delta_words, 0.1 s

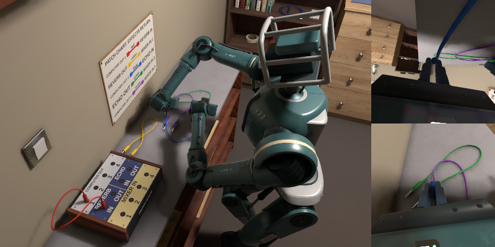R -75 1041 1255, 23 57 79, 96 0 -28, 13. L 92 1019 1182, 21 58 79, -96 -5 29, 13. Base. Camera 1078, 0 69 72, 100 1 0

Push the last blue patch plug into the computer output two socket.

R right 0 close 12 L right 4 up 52 near 33 cw 3 tipleft 7 close 13 B500500500
